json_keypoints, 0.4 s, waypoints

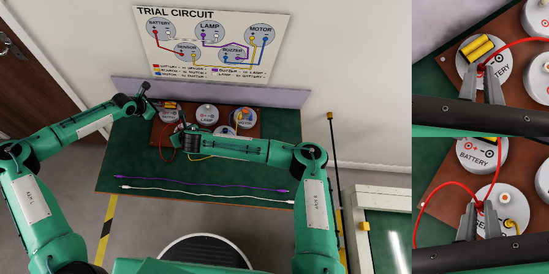R 628 147 82, 53 37 -76, 57 -82 0, 11. L 732 244 82, 45 -45 -77, -71 -70 0, 11. Camera 167 -13 1047, 42 5 -91, 10 -100 -1
{"right": {"points": [564.7, 102.9, 173.5, 619.4, 159.7, 81.7, 637.1, 134.4, 81.8]}, "left": {"points": [678.0, 298.2, 174.1, 721.4, 233.1, 81.9, 743.2, 254.6, 82.0]}}

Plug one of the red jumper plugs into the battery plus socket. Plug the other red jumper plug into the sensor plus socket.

{"right": {"points": [562.9, 101.7, 163.2, 620.7, 154.1, 71.5, 632.2, 137.7, 71.6]}, "left": {"points": [677.4, 297.0, 165.0, 724.6, 235.5, 72.8, 738.8, 249.6, 72.9]}}
